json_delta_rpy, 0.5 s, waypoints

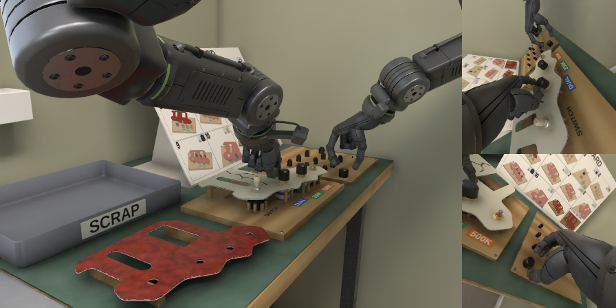R 466 -231 26, 0 0 -100, 98 19 0, 33, tips 12 17 104, 20 62 105, 5 62 105, -8 33 55, -18 33 50. L 449 14 31, 14 2 -99, -55 83 -6, 0, tips 27 -65 80, 25 -98 99, 5 -33 54, -8 -32 50, -19 -32 46. Base. Camera -69 461 273, 78 -57 -26, -59 -81 1

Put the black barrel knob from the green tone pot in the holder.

{"right": {"position": {"x": -11.7, "y": 83.4, "z": 58.1}, "rotation": {"roll": 0.0, "pitch": 0.2, "yaw": 0.0}, "thumb": {"thumb_x": 0.2, "thumb_y": 0.6, "thumb_z": 0.0}, "index": {"index_x": 0.0, "index_y": -0.1, "index_z": 0.0}, "middle": {"middle_x": 0.0, "middle_y": 0.1, "middle_z": 0.0}, "little": {"little_x": 0.2, "little_y": 0.0, "little_z": 0.1}}, "left": {"position": {"x": -2.1, "y": 3.4, "z": -12.7}, "rotation": {"roll": 3.2, "pitch": 1.6, "yaw": 0.0}, "thumb": {"thumb_x": 1.0, "thumb_y": -1.0, "thumb_z": -1.0}, "index": {"index_x": 0.0, "index_y": 31.7, "index_z": 6.0}, "middle": {"middle_x": 0.0, "middle_y": 0.0, "middle_z": -0.1}, "ring": {"ring_x": 0.0, "ring_y": -0.1, "ring_z": -0.1}, "little": {"little_x": 0.1, "little_y": 0.3, "little_z": 0.5}}, "base": {"forward": 0.0, "left": 0.1, "turn_left": 0.0}}
